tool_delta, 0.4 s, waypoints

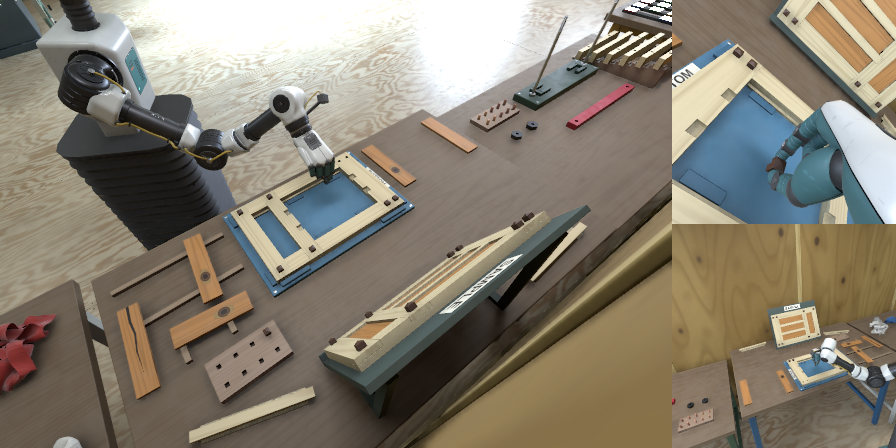R -72 655 682, 2 100 -3, 64 -4 -77, 2, tips 15 34 124, 16 58 125, 6 45 63, -10 42 56, -22 42 51. Base. Camera 1560, -5 79 61, 100 6 0

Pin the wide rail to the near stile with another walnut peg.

R593438499498500508498t501512496i502488496m500500500r500500500l500500500 B500500500
